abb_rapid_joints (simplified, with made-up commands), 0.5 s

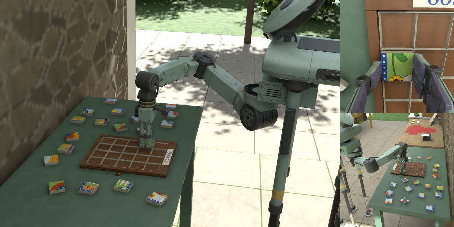R joints 39 106 -80 114 -71 92 -113, 631 154 876, 0 0 -100, -16 99 0, 49. Torso joints 572. Base. Camera 56 1573 1676, 29 -86 -41, -94 -33 2
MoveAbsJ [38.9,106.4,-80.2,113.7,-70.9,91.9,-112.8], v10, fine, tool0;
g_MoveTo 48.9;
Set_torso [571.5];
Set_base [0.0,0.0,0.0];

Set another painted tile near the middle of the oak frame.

MoveAbsJ [38.9,106.3,-80.3,113.8,-71.0,91.8,-112.8], v10, fine, tool0;
g_MoveTo 63.9;
